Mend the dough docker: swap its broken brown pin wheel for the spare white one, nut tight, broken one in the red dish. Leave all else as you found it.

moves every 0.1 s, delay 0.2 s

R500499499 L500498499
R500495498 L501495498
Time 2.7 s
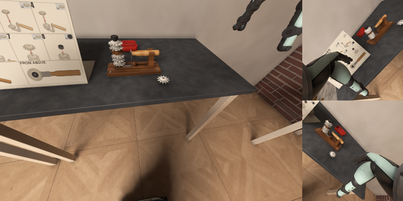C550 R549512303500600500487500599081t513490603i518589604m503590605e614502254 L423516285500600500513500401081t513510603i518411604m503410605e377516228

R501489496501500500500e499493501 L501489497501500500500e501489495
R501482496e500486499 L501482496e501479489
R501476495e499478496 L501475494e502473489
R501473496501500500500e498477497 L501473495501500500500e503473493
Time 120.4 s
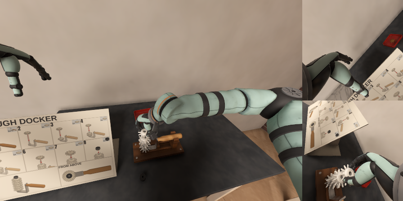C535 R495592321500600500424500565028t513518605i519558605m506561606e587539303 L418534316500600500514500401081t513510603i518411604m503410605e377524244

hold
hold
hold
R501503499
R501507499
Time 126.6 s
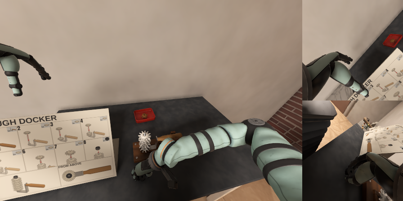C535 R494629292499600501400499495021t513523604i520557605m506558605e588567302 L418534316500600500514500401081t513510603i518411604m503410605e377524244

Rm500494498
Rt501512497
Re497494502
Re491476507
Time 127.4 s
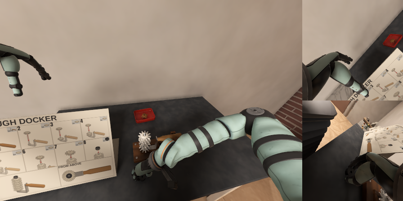C535 R494629292499600501400499495021t512523604i520556605m505557605e582553306 L418534316500600500514500401081t513510603i518411604m503410605e377524244

Re474466503
Re476471501
Re477476499
Re481480499
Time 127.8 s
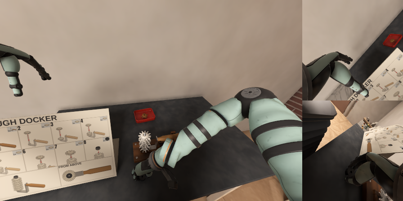C535 R494629292499600501400499495021t512523604i520556605m505557605e572538307 L418534316500600500514500401081t513510603i518411604m503410605e377524244

Re483482499
Re482485498
Re485487498
R501499499500500499500e486490498
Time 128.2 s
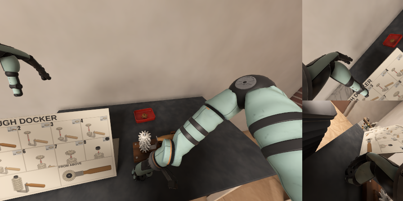C535 R494629292499600501400499495021t512523604i520556605m505557605e564530307 L418534316500600500514500401081t513510603i518411604m503410605e377524244

R501495499500499499500e486487496
R501483500500497500500e496479493
R501475499500494500500
R501471500500489500500
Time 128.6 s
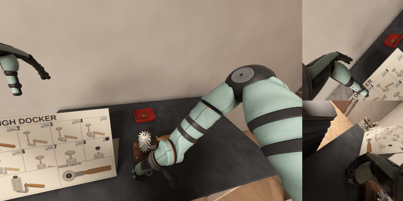C535 R495626292500600500400500492021t512523604i520556605m505557605e560523305 L418534316500600500514500401081t513510603i518411604m503410605e377524244

R500470503500484500500
R500471506499482500500
R501472508499483500500e513493495
R501473510500483500500
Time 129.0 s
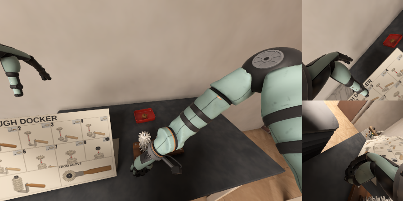C535 R494614293500600500404500471021t512523604i520556605m505557605e563514301 L418534316500600500514500401081t513510603i518411604m503410605e377524244

R501474513500482500500
R501476515500482500500
R501477516500482500500
R501478518499482500500
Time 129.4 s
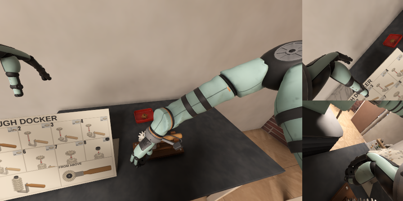C535 R495603299500600501416500446021t512523604i520556605m505557605e568513299 L418534316500600500514500401081t513510603i518411604m503410605e377524244

R501480519499483500500
R501481519500483500500
R501481520500483500500
R501481520500483500500
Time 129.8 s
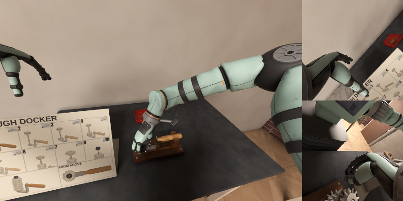C535 R495594308500600500434500425021t512523604i520556605m505557605e566515300 L418534316500600500514500401081t513510603i518411604m503410605e377524244

R501482520500482499500
R501484522500482499500
R501490520500484500500
R501502511500487500500
